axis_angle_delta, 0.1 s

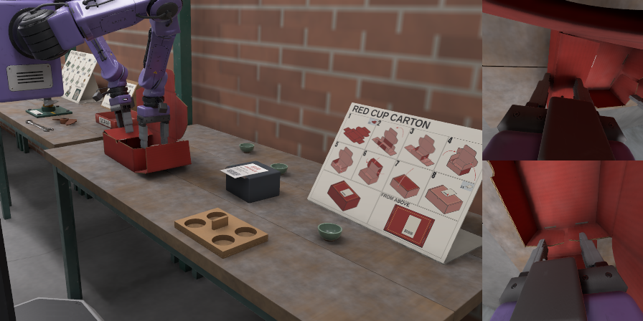R 416 -125 90, -2 0 -100, 100 -1 -2, 64. L 433 106 84, 2 -25 -97, -6 -97 25, 47. Base. Camera -324 -1426 509, 62 72 -31, 76 -65 2

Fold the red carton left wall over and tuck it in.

right position: 0.0 -0.2 -0.7; rotation: 0.51 0.86 0.00 0.3; gripper: 6.5
left position: 1.5 0.2 -1.6; rotation: 0.80 -0.60 0.09 16.1; gripper: 4.7
base: 0.0 0.0 0.0
